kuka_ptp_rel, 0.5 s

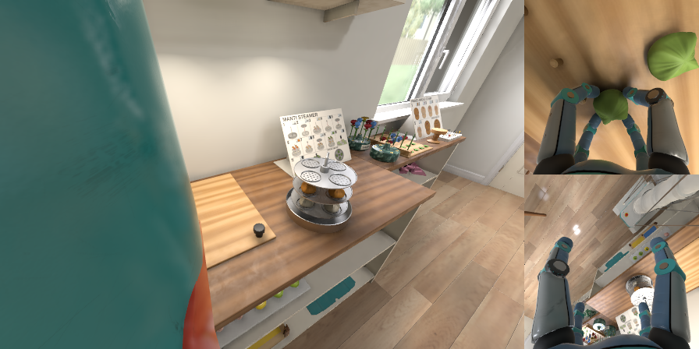R joints 92 33 -49 93 98 -115 -8, 412 -74 550, 0 0 -100, 0 100 0, 126, tips 0 -73 123, 72 0 123, 0 72 123, -72 0 123. L joints -50 39 10 98 -132 56 88, 5 555 26, -1 0 -100, -30 95 1, 46, tips 0 30 123, 31 0 123, 0 -30 124, -30 0 123. Torso joints 655. Base. Head 60 32. Camera 120 78 471, 42 74 -53, 87 -50 0

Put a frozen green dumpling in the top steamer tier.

R: PTP_REL {A1 -0.04, A2 0.08, A3 0.03, A4 0.09, A5 0.02, A6 0.00, A7 0.00}
L: PTP_REL {A1 -2.04, A2 0.72, A3 1.40, A4 3.39, A5 0.50, A6 1.42, A7 1.15}
L: GRIP(29.1)
L: SET_thumb({thumb_x 0.0, thumb_y -1.5, thumb_z -0.6})
L: SET_index({index_x -3.3, index_y 0.0, index_z -0.5})
L: SET_middle({middle_x 0.0, middle_y 4.0, middle_z -1.4})
L: SET_ring({ring_x 3.1, ring_y 0.0, ring_z -1.5})
